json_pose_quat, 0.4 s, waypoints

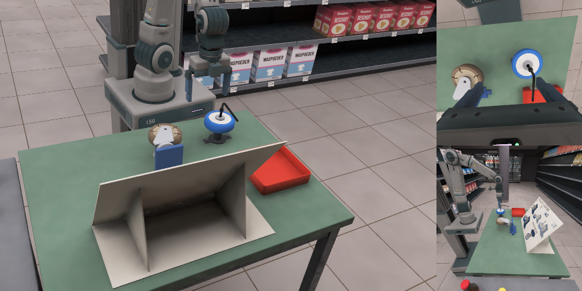R 412 3 187, 1 2 -100, 11 99 2, 110. Base. Camera 1297 -613 773, -64 50 -58, 55 83 10
{"arm": {"position": [0.412, 0.003, 0.187], "rotation": [0.004, 0.055, 0.998, 0.008], "gripper": 0.110}, "base": [0.000, 0.000, 0.000]}

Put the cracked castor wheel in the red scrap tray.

{"arm": {"position": [0.416, -0.097, 0.167], "rotation": [0.003, 0.056, 0.998, 0.007]}}
